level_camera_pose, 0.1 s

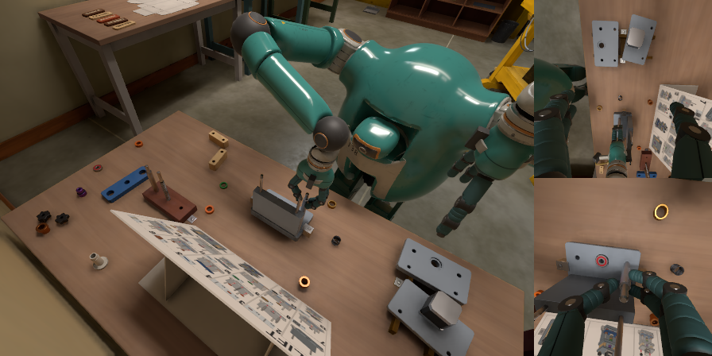R 135 570 422, -6 100 2, 90 6 -42, 13, tips 0 -15 146, 12 16 147, -12 13 147. L 344 348 271, -1 100 0, -58 -1 -81, 126, tips 0 75 145, 12 -74 147, -12 -74 147. Base. Camera 682, 4 75 66, 100 -6 0
R534643356494600502590506458013t500500500i500500500m500500500 L586587318499600500442499419126t500500500i500500500m500500500 B500500500

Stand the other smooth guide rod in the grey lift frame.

R534643356494600503590506458019t500496500i500502500m500504500 L586587318499600500442500419126
